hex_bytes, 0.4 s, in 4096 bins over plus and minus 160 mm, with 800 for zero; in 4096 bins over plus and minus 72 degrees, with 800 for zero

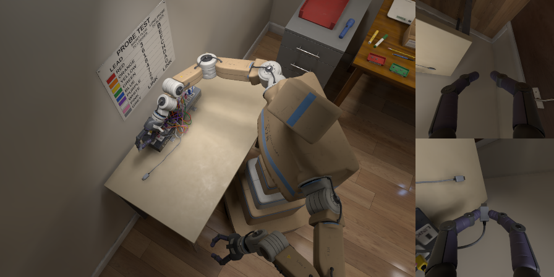R -327 1240 559, -55 56 -61, -49 -81 -31, 11, tips 0 -15 145, 0 13 146. L 3 1224 108, -68 73 -4, 6 1 -100, 20, tips 0 18 146, 0 -18 147. Base. Camera 1389, -2 90 43, 100 2 0

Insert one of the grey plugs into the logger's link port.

7657EC67A8608913FFFFF8008008008008008007FF7FC7FF800800800D85800800800800800800800800800
